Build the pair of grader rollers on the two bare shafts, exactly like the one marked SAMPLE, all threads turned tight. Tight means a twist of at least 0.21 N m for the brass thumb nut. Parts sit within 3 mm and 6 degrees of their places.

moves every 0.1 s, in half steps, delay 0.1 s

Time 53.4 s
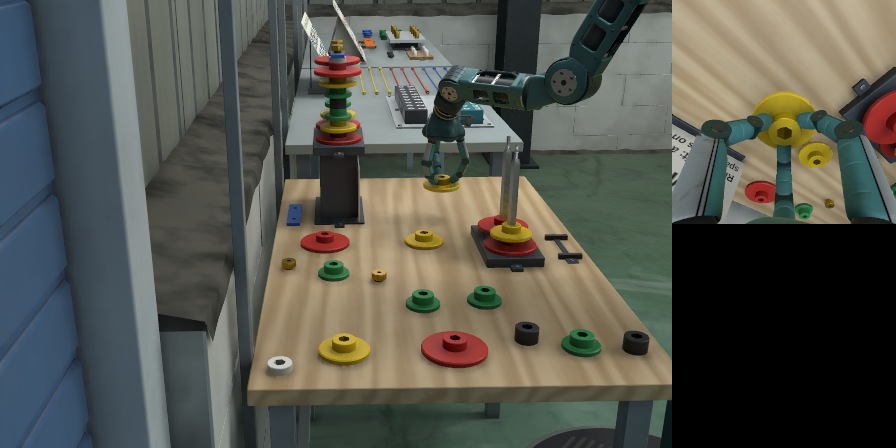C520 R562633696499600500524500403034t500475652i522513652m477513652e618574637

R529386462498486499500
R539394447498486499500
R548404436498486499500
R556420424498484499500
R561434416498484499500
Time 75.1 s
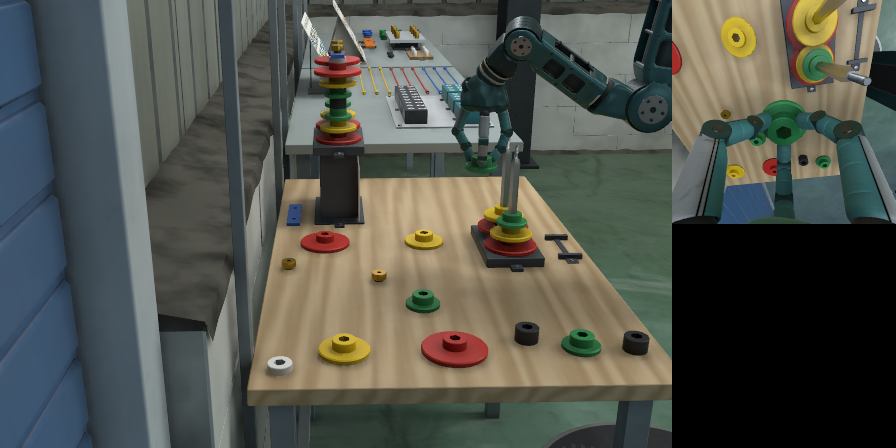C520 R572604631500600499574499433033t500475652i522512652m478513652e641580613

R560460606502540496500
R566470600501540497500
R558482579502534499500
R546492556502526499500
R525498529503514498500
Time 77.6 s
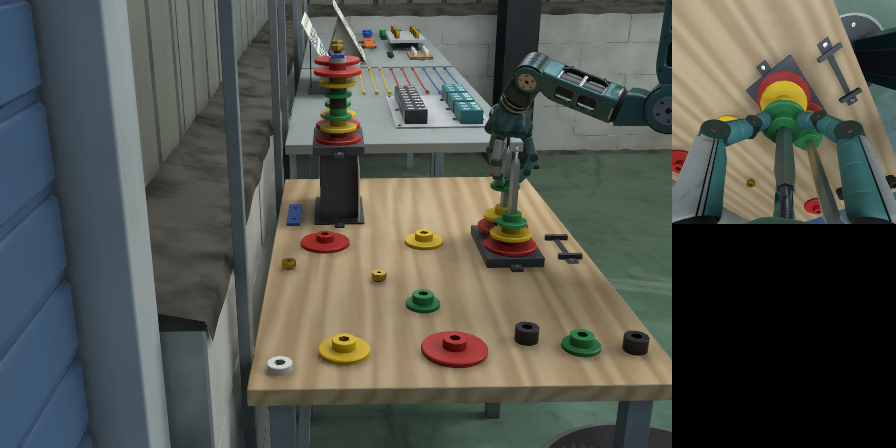C520 R590627657501600500541499409037t500473652i523513653m477514652e654581611

R500500500t500498500i502501500m498501500
Rt500496500i503502500m497502500
Ri504502500m498501500
Rm498501500
hold
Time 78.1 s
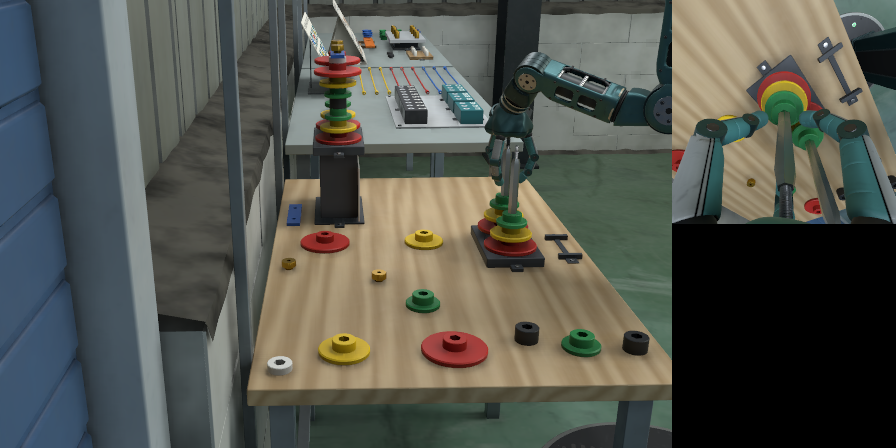C520 R590627657500600500541500409044t500469652i526515653m474515652e654581611

hold
hold
R500470500t500497500i502501500m498501500
R500434500
R498402501t500498500
R497386499
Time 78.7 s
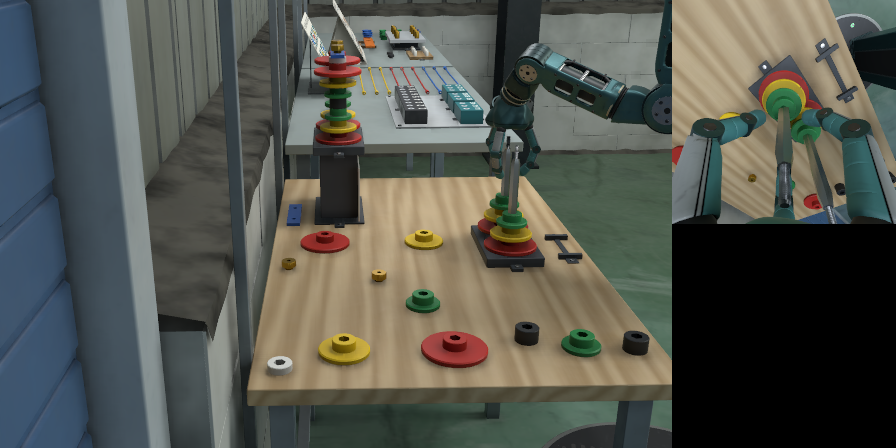C520 R590621657500600500541500409050t500467652i529517653m472516652e653581611

R499392491499496498500
R497412476499490498500
R493446443499478498500
R490478407499464498500
R489512387497454499500
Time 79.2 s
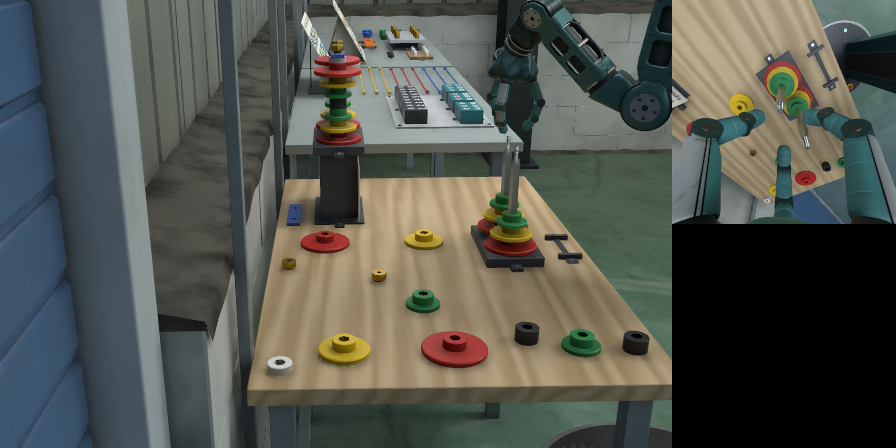C520 R589597649500600500551500414051t500466652i529517653m471517652e646580614

R490532380497450499500
R488546381498448501500
R487554384498446501500
R487558384498446501500
R487558384497448499500
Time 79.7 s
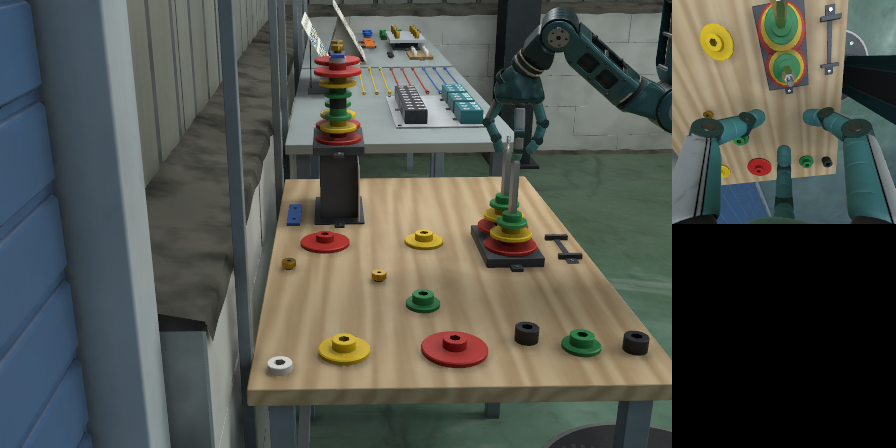C520 R586606618501600501585500447051t500466652i529517653m471517652e658580612

R490560384496450500500
R490560384497450502500
R488560385497452502500
R488558385497456502500
R487558384496458500500
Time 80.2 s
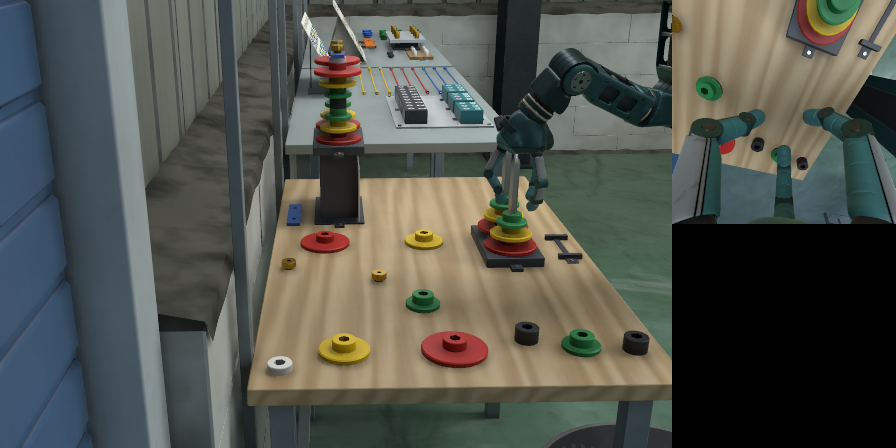C520 R583622588501600501599499489051t500466652i529517653m471517652e656581613

R487560384497460499500
R488560385498464501500
R489562387497466502500
R491570393496470500500
R491576405497476499500
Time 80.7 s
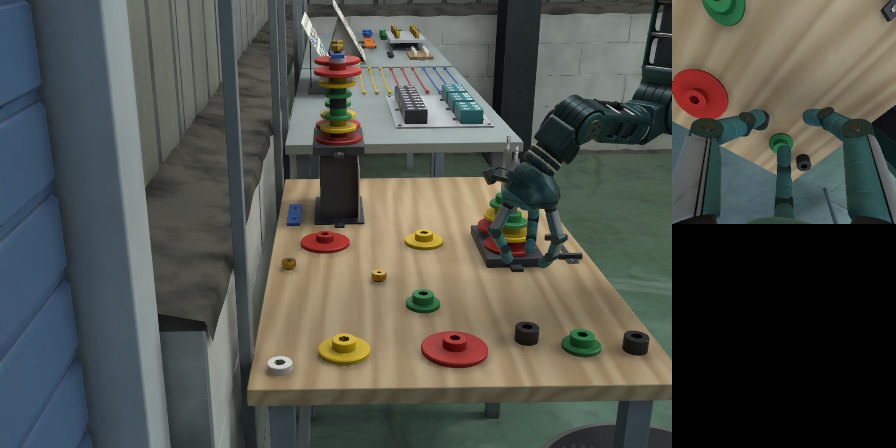C520 R580638558501600500597499523051t500466652i529517653m471517652e645580604

R493570431498482501500
R496556463498490501500
R498534485
R500512496
hold
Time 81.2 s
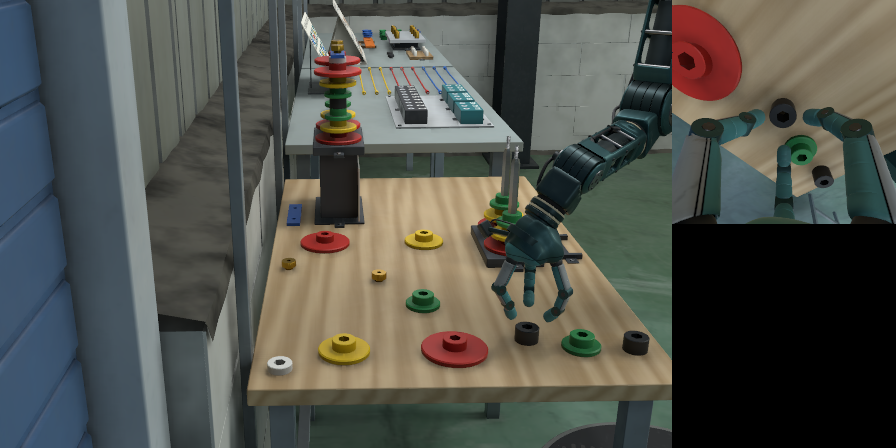C520 R579651545501600500594499533051t500466652i529517653m471517652e639578597

hold
R500510500
R499520503t500502500i498499500m502499500
R499528503t500504499i494497498m504497499
R500528500t500502500i497498500m501499500
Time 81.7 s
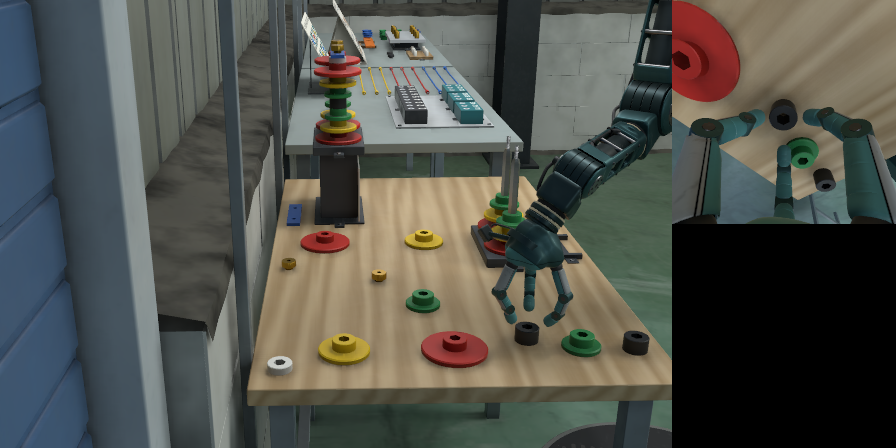C520 R579654546501600500594499533049t500467652i529517653m472516652e639578597

R499526498t500504500i496497500m504498500
R500522500t500504501i497498501
R500514500t500504500i496498500m504498500
Rt500505500i495497500m504498500
Rt500505500i498499500
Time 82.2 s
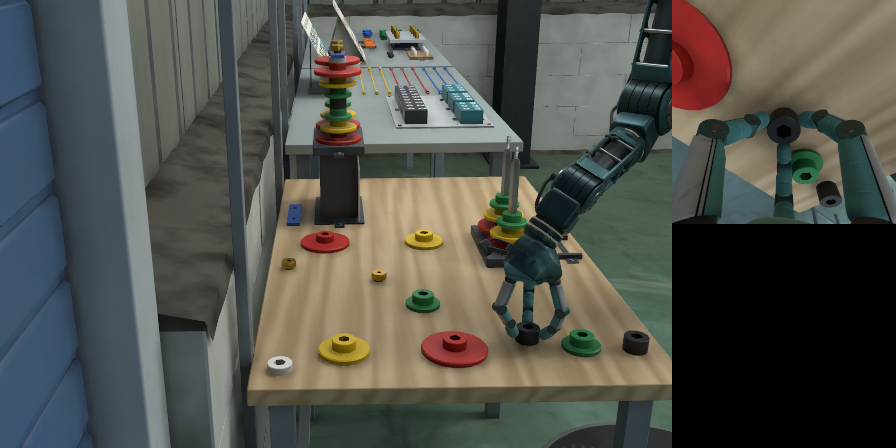C520 R579660545501600500594499533038t500472653i524514653m476514652e637578596

Rt500503499i496498498m503498499
Rt500507497i490494495m509495496
Rt500512495i483491492m515491493
Rt500513494i483490492m516491492
R501494502
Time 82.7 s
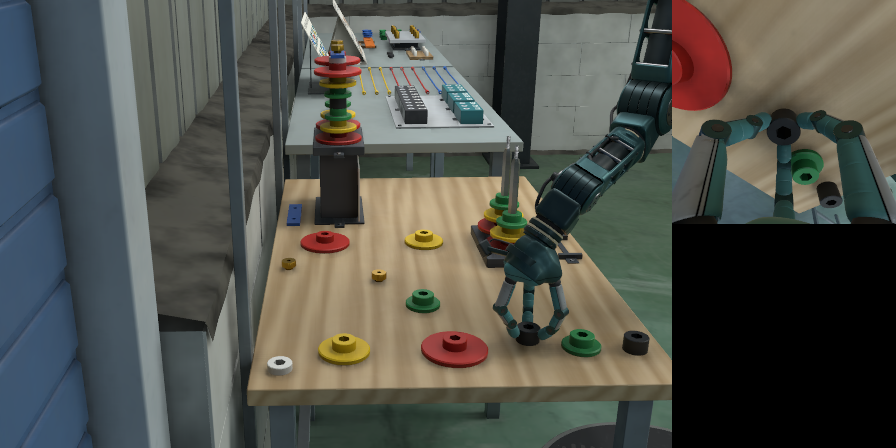C520 R579660545501600500594499533034t500474652i522513652m478513652e637578596

R500470504t500508497i489494495m510494496
R501444513500504500500
R502422538500514500500
R508412566500522500500t500510496i487493494m512493495
R510414585500526500500t500511496i485492494m514492494
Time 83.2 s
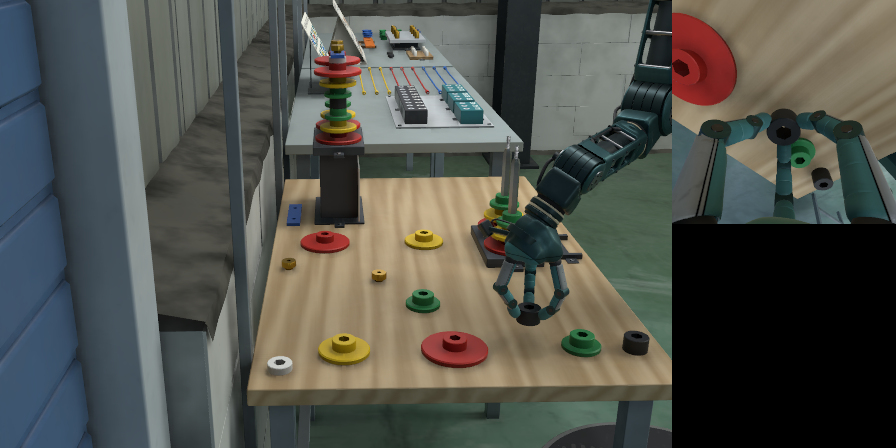C520 R579649549500600500596500529034t500474652i522512652m478513652e642579600

R512420596500530500500t500512495i484491493m515491493
R512426600502534499500
R511428601502538499500
R511430601502540499500
R512430603502542496500
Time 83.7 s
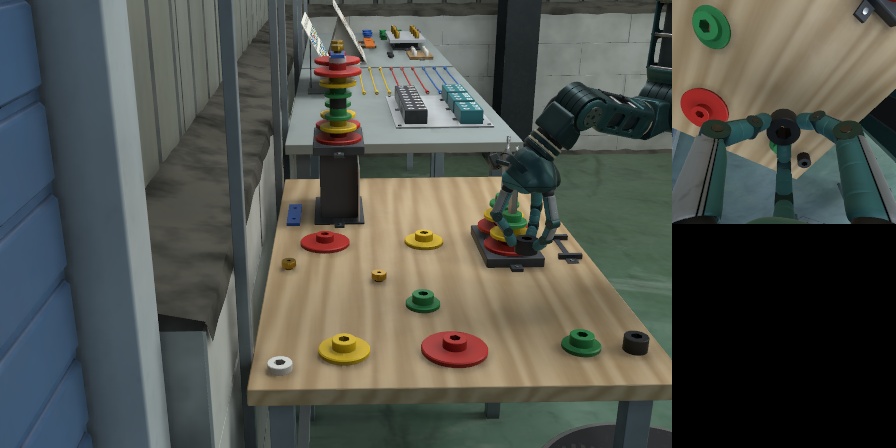C520 R582626576500600498600500497033t500475652i521512652m478513652e655581613

R513432605502544496500
R511434606502548499500
R512436608503552501500
R513438609503554498500
R511442610503554498500
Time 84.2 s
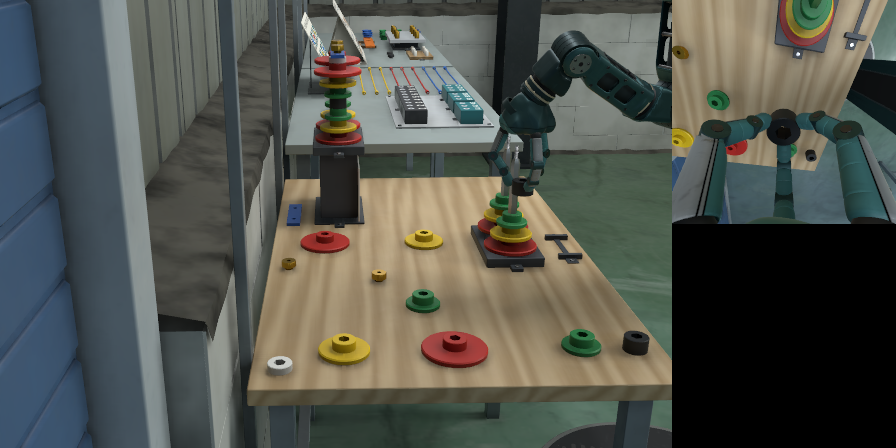C520 R586608604500600498590499456033t500475652i521512652m478513652e658580613

R510450609503556498500
R512458608503556498500
R510466604502554499500
R508478586502544499500
R506488564503532498500
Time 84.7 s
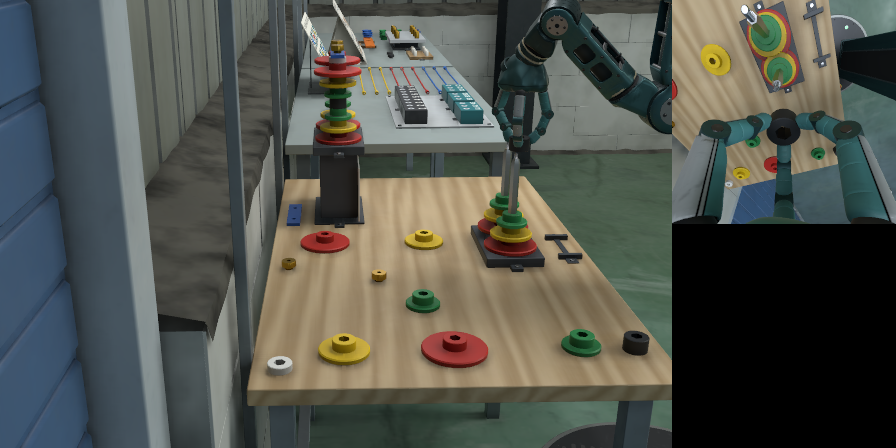C520 R589597631500600498559498419033t500475652i521512652m478513652e649581612

R503496536503516498500
Rt500510496i487493494m513493494
Rt500508497i490494495m510494495
hold
R500500500500502500500
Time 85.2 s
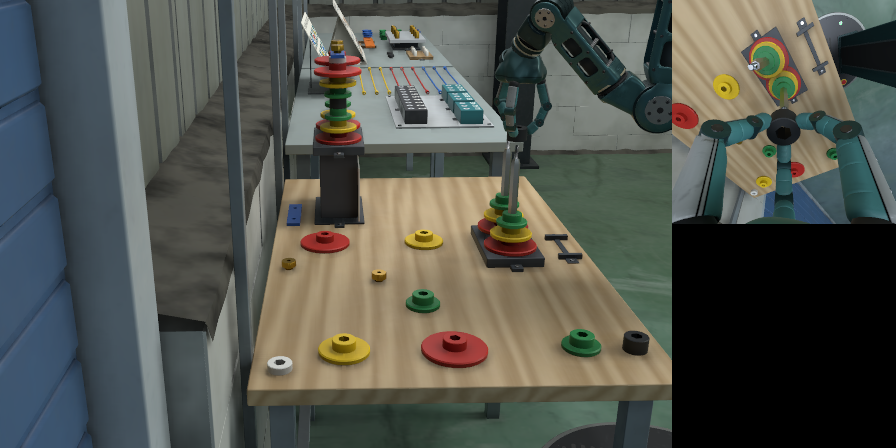C520 R590596638501600499550499413033t500475652i521512652m478513652e648580613

R500502500500508500500i489494496m510494496
R500502500500512500500
R500504500500514500500
R500506500500516500500
R502512499500516500500
